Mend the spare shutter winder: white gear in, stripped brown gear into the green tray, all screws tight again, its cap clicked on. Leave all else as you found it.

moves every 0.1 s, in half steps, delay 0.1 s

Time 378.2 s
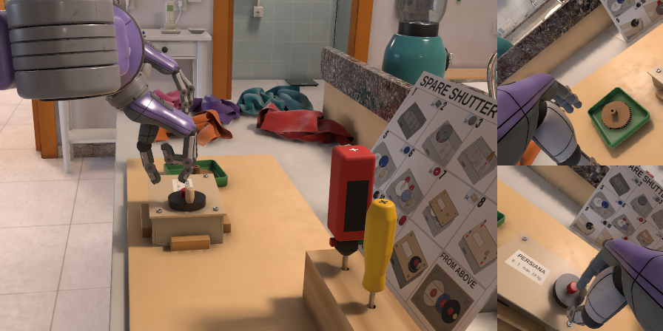C519 R472583467500600500598500520016t515525624i515568625m506543574r490540566e459522388 L458575541500600500402500481085t515503624i521404626m504403625r488402622e375545579

R503508500t500499500i500501500
R504516502
R503518500
R501514501
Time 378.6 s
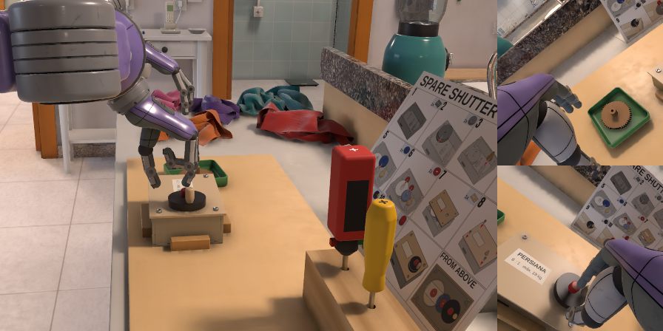C519 R473585468500600499598500520019t515523624i515570625m506543574r490540566e459523388 L458575541500600500402500481085t515503624i521404626m504403625r488402622e375545579

R500512500
R497516500i500501500
R499518499
R499520499i500502501
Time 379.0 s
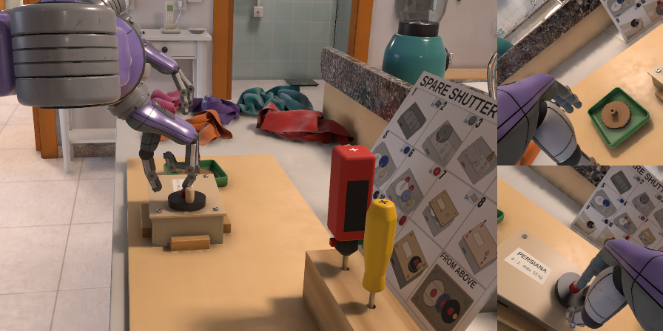C519 R473586468501600500598499519018t515523624i515569625m506543574r490540566e459524389 L458575541500600500402500481085t515503624i521404626m504403625r488402622e375545579

R497520500
Ri500504501
hold
Ri500505501
R497516500i500505502
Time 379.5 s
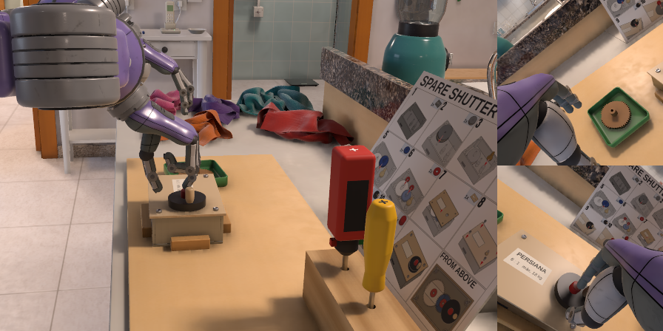C519 R473586468502600501598498519018t515523624i515568624m506543574r490540566e459525389 L458575541500600500402500481085t515503624i521404626m504403625r488402622e375545579

R497506500
R500494500i500506502
R507488502
R517486504i500502500
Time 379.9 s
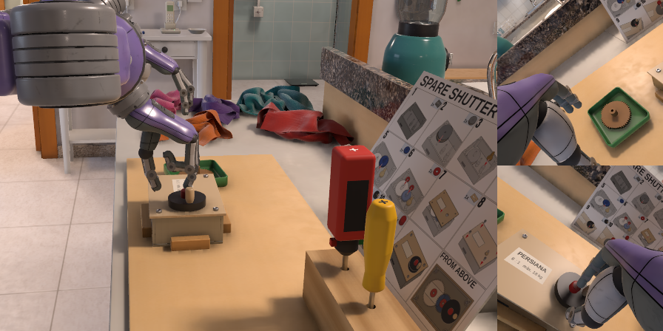C519 R473585468500600500598500520020t515523624i515573626m506543574r490540566e459524389 L458575541500600500402500481085t515503624i521404626m504403625r488402622e375545579

R524492505i500498499
R526500508i500497499
R519510507
R510516502
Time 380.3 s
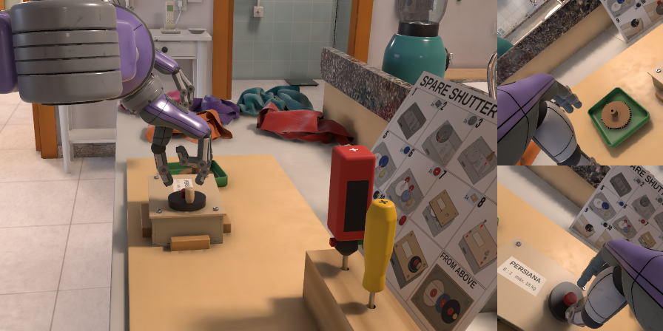C519 R478584469500600499598500520020t515523624i515571625m506543574r490540566e459524389 L458575541500600500402500481085t515503624i521404626m504403625r488402622e375545579

R503518500i500499500
R500518500
R500512500
hold
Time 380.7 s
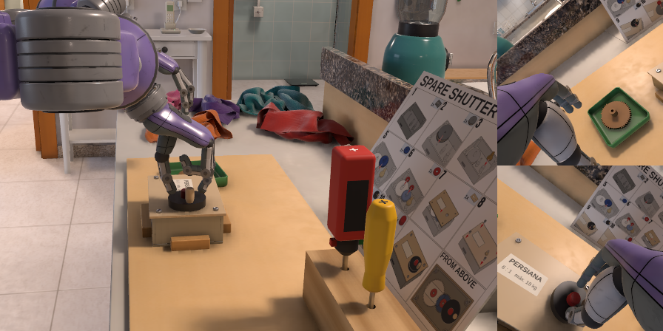C519 R479588469500600499598501520019t515523624i515571625m506543574r490540566e459526390 L458575541500600500402500481085t515503624i521404626m504403625r488402622e375545579

hold
Rt500503500i499497500
Rt500505500i499495500
Ri500495500
Rt500505500i500494500
Rt500504500i501494500
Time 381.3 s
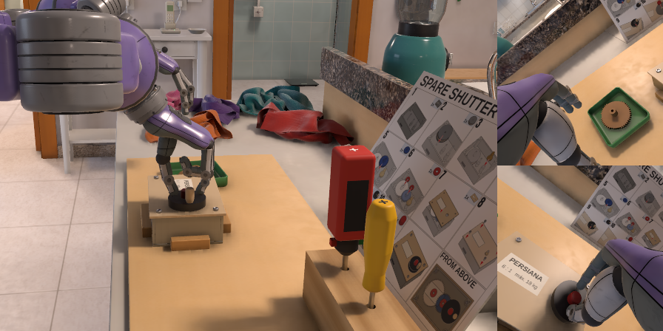C519 R479588469500600500598500520013t515528624i515566626m506543574r490540566e459526390 L458575541500600500402500481085t515503624i521404626m504403625r488402622e375545579

Rt500504500i500494500
Rt500504500i501494500
Rt500504500i501494500
Rt500506498i501492498
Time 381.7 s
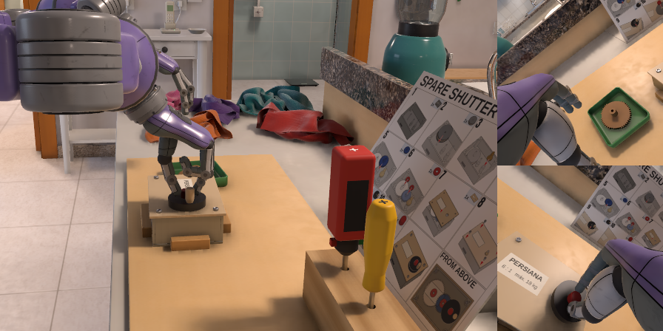C519 R479588469500600500598500520006t515531625i516560626m506543574r490540566e459526390 L458575541500600500402500481085t515503624i521404626m504403625r488402622e375545579

Rt502522491i504477490m500500497r500500497
Rt504536482i507465479
Rt506540479i509462476m500500497r500500497
Rt506540479i508462476m500500497r500500497
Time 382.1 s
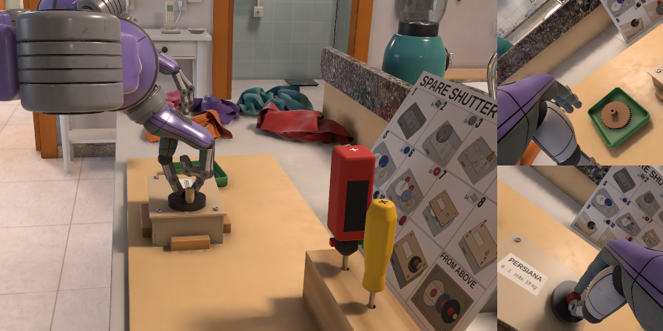C519 R479588469500600500598500520003t515533624i516558625m506544572r490541564e459526389 L458575541500600500402500481085t515503624i521404626m504403625r488402622e375545579

Rm500500497r500500497
Rm500500497
R499502501m500500497r500500497
hold
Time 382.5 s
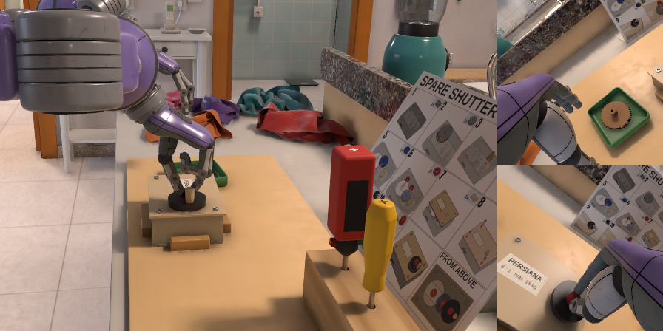C519 R479588469500600500598500520002t514534624i516558625m506544568r490541560e459526389 L458575541500600500402500481085t515503624i521404626m504403625r488402622e375545579

Ri508462476m500500497r500501497
R499500501
R499498501t507538479m500500497r500501498
Rt506534482i507465478r500501499
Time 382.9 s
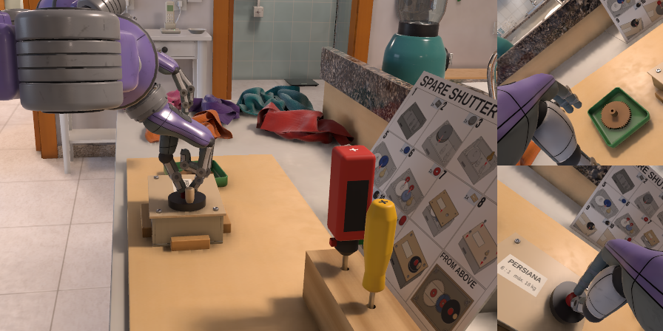C519 R479587469500600500598500520000t514541622i517552623m506544565r490541557e459526389 L458575541500600500402500481085t515503624i521404626m504403625r488402622e375545579

hold
Rt506531482i507469479m500501498r500501499
hold
hold
R497506500
R497510500
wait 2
Rt506528485i506472483m500500501r500500501
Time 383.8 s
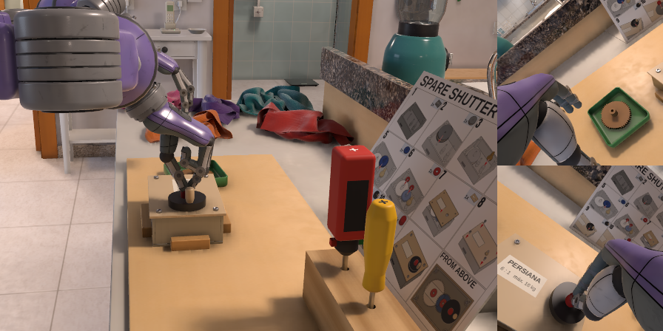C519 R479587469500600500598500520000t514541622i517552623m506545562r490543556e459526389 L458575541500600500402500481085t515503624i521404626m504403625r488402622e375545579

Rt503511495i502489494m500500504r500499504
Rt502490501i499510501m500500506r500499505
Rt501482503i498518502m500499506r500497507
Rt502479503i498521502m500499504r500498507
Rt501478503i498520502m500500503r500499505
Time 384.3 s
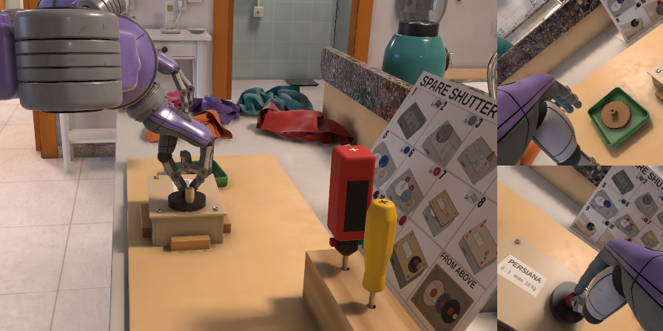C519 R478587469500600500598500520006t515533623i516563624m507544569r490540562e459526389 L458575541500600500402500481085t515503624i521404626m504403625r488402622e375545579

Rt501492501i500505501
Rt500501500i500498500m500500504
hold
hold
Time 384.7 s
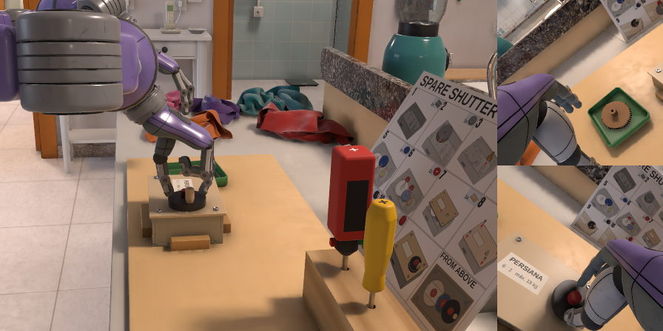C519 R478588469500600500598500520023t516521624i515572625m507544572r490540566e459526389 L458575541500600500402500481085t515503624i521404626m504403625r488402622e375545579

hold
R500488500
R500478500
R500472500
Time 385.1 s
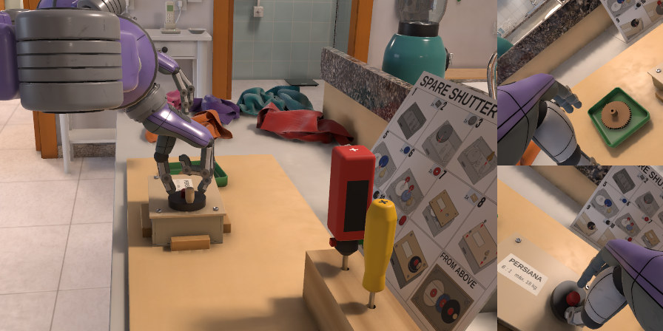C519 R479586469500600500598500520020t516523624i515571625m507544574r490540566e459526389 L458575541500600500402500481085t515503624i521404626m504403625r488402622e375545579

R500474500
R500484500
R500496500
hold
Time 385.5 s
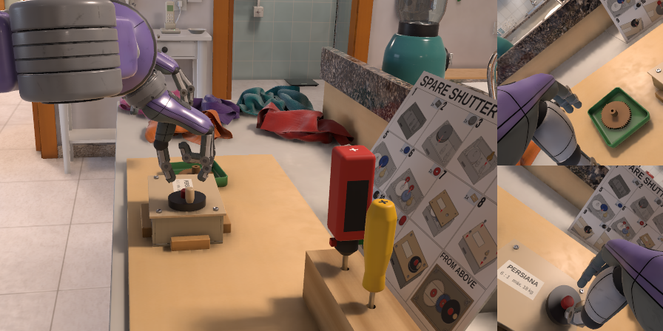C519 R478582469500600500598500520020t516523624i515571625m507544574r490540566e459523389 L458575541500600500402500481085t515503624i521404626m504403625r488402622e375545579

hold
R487500498
R475502496
R469502496501500499500
R472502496
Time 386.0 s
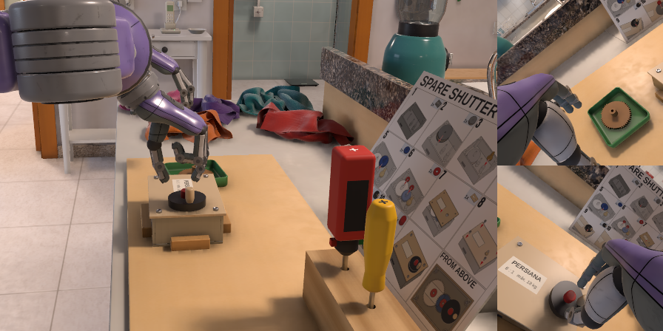C519 R475582468500600500598500520020t516523624i515571625m507544574r490540566e459523389 L458575541500600500402500481085t515503624i521404626m504403625r488402622e375545579

R482502498
hold
hold
R500500500
hold
